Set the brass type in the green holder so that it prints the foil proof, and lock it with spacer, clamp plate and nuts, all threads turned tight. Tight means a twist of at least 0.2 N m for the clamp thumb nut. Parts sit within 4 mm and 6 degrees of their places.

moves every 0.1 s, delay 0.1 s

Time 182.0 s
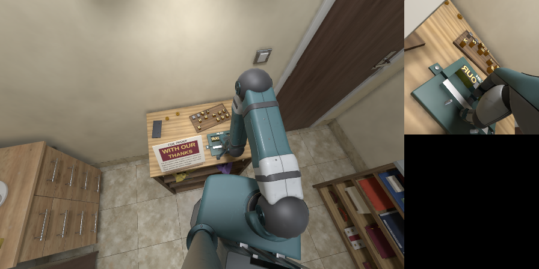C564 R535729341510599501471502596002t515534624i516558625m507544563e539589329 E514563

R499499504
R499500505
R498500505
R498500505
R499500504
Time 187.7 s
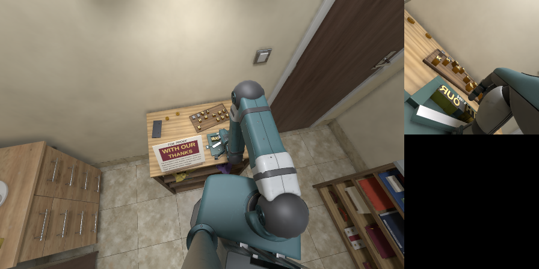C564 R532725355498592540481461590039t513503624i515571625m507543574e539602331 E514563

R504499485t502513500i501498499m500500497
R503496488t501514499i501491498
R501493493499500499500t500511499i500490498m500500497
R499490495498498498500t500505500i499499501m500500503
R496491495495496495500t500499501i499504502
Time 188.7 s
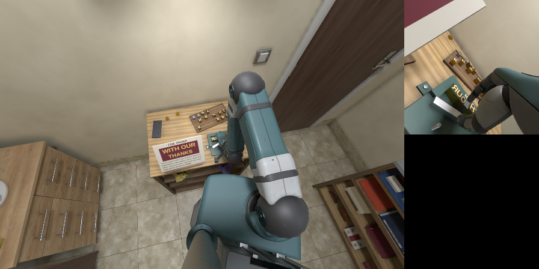C564 R529722346508597524462480591017t515524624i516567625m507544574e535591329 E514563

R490501494490490491500t499500500i500501500
R491501495491491493500t500505499i500497500m500500499
R493501497493493495500t500501500i500501500m500500501
R495503498496495496500t500505499i500496499m500500499
R497503499498497498500t500500501i499501500m500500501
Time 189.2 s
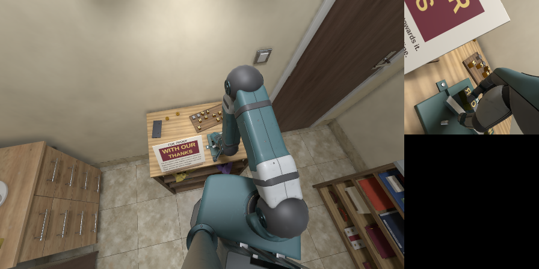C564 R525722343519597512447500585014t515526624i516566625m506544574e531583325 E514563

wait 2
Rt500499500
hold
R500503500
R499509500
R499512500
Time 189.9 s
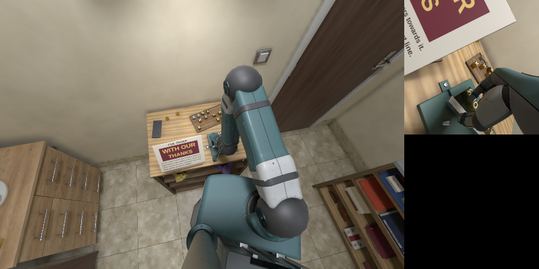C564 R524723343520597511446502584014t515526625i515567625m506544574e530583325 E514563

R499512500
R500510500
R500508500
hold
R500502500
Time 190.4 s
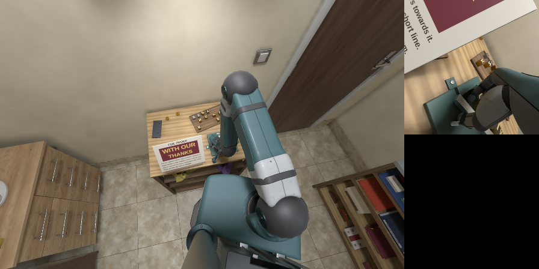C564 R524729343520597511446502584014t515526624i515567625m506544574e529589327 E514563

hold
hold
Rt500506500i500496501
hold
Ri500495500
Rt500505500i501492500
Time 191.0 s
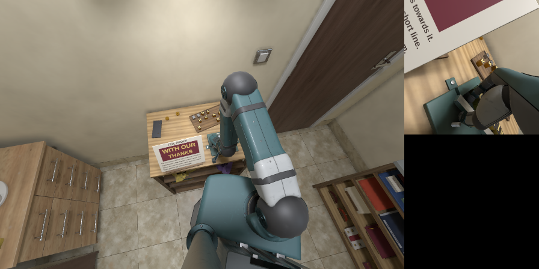C564 R524729343520597511446501584010t515530625i515566626m506544574e529589327 E514563

Rt500505500i501492499
Rt500500499i501492500
Rt500499499i501492499
Rt501504499i501495499
Rt501510498i501493497m500500498
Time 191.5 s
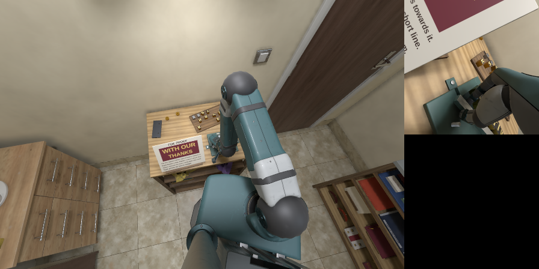C564 R524729343520597511446501584004t515532624i516559627m506544574e529589327 E514563

Rt501515496i501491496m500500497
Ri502490496
Rt501512497i502489496m500500497
Rt501511497m500500497
R502501499m500500497
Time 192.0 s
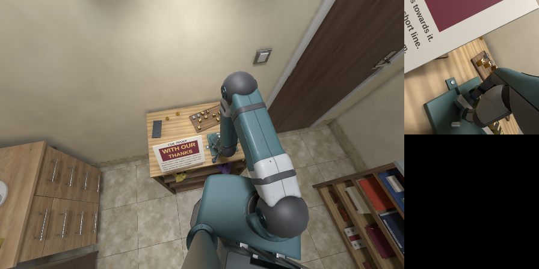C564 R524729343520597511446501584002t515534624i516558626m506544571e529589327 E514563

R504500499500499499500m500500497
R505500500
R505500502500501500500m500500497
R503500503499503501500t501507498i501493498m500500497
R501500504498504502500t501505499i501495499m500500497
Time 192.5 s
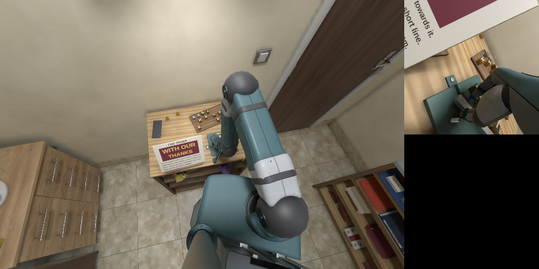C564 R525729343521597511446502584002t515534624i516558626m506544567e530589327 E514563

R500500505498505503500m500500499
R500501505498505503500
R500501503499503502500t500507498m500500501
Rt500509497i500495498
Rt501510497i501493497
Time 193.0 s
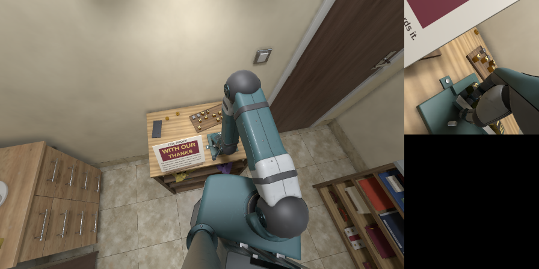C564 R525729345517598507452502588003t515533625i516557626m506544565e531588327 E514563

Rt501511497i501492497m500500499
Rt501511497i501490497m500501498
Rt501512497
Rt501506498i501494498m500500499
Rt500501500i500499500m500499501
Rt500498500i500502500
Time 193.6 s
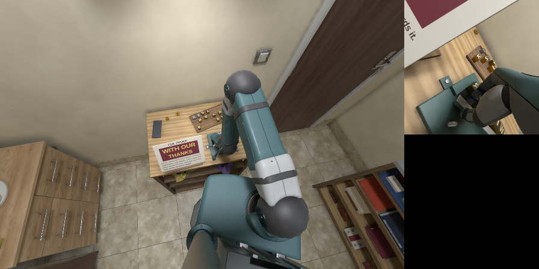C564 R525729345517598507452502588003t515534625i516558626m507545564e531589327 E514563

Rt500496500i500505500
Rt500495500i499508500m500500502
R500501501t500495500i499508500m500499505
Rt500498500i499508500m500500504
Ri499507500m500501504
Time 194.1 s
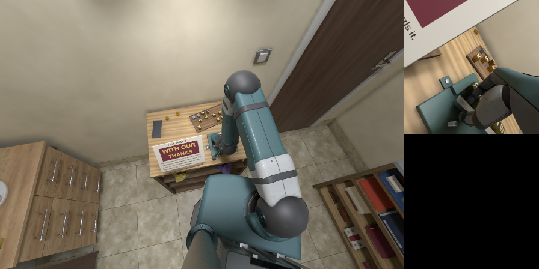C564 R525729345517598507452502588010t515528625i516562625m507544567e531589327 E514563

R500501500i499506500m500501503
Rt500501500
R500499500t500502499i500504500m500499504
R500495500t501506499i501497500m500499502
R500490500t501509498i501492499m500499498
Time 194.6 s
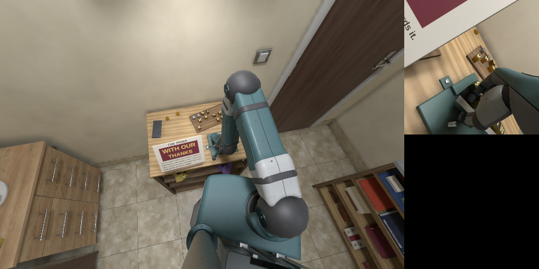C564 R525729345517598507452502588014t515528625i515569625m507544572e531589327 E514563

R500486500t501510497i501489498
R501487499m500500497
R500493500t499493501i499503501m499500502
Ri499506502
hold
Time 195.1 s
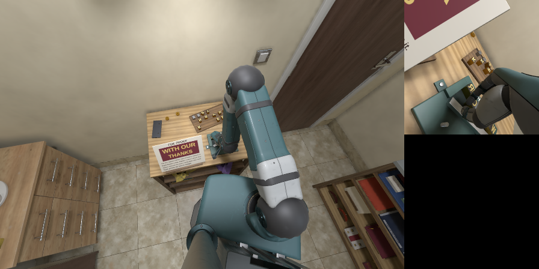C564 R525724345517598507452502588000t516537622i516560623m507543571e531583326 E514563

Rt500496501m500500502
R501499500501501501500t500488501i500511500
R503499501504503503500t500484500i500516500
R504499501507506505500t500486500i500514500
R505499501509508508500
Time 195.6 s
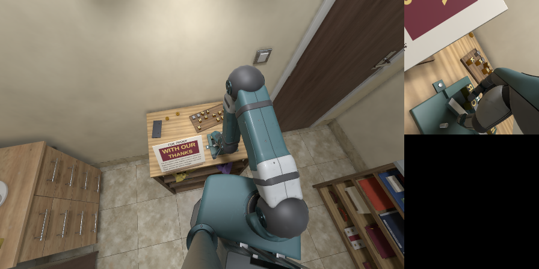C564 R525724345516598508453500588018t515524624i515570625m506543574e532584326 E514563

R506499502511509509500
R507499502512509510500
R507499501512508510500
R506500501512507509500
R506500502511506508500
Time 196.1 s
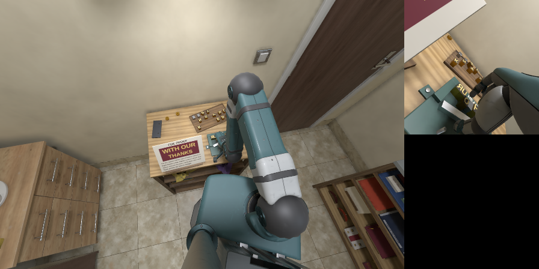C564 R528723346502596527470475592034t515513624i515581625m506543574e534593329 E514563

R505501502509505507500
R503505501506504505500
R502509502503502503500
R500509504
R500505506501500500500
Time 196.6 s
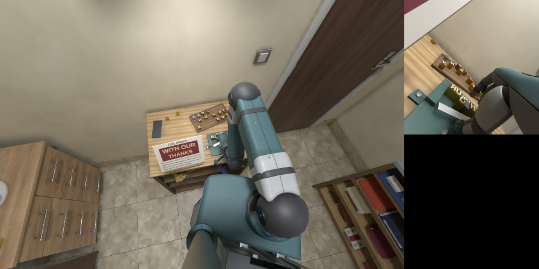C564 R530725348494592540481460590034t515513624i515581625m506543574e536604331 E514563

R499501508
R499500508
R499500509
R499500510
R499500510
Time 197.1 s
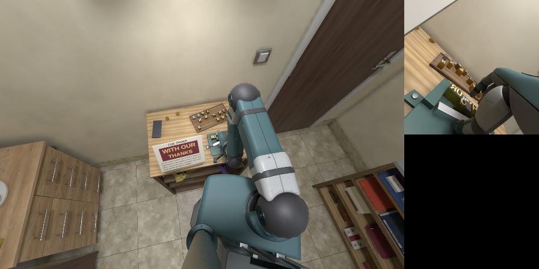C564 R529726352495591540481459589034t515513624i515581625m506543574e537605331 E514563

R499500509
R499499509
R499500508
R500500506
R500500504500500500500
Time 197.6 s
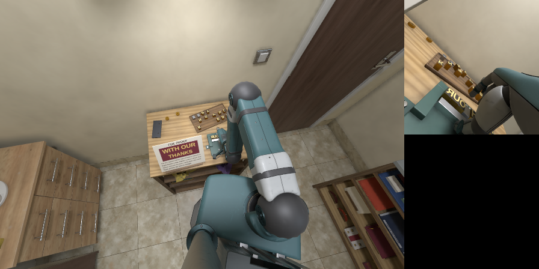C564 R528726357495591540481459589035t515512624i515581625m506543574e537603331 E514563

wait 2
R500500501
Rt500503500
hold
R500500500t500502500i500489500
R501498497t500501500i500488500
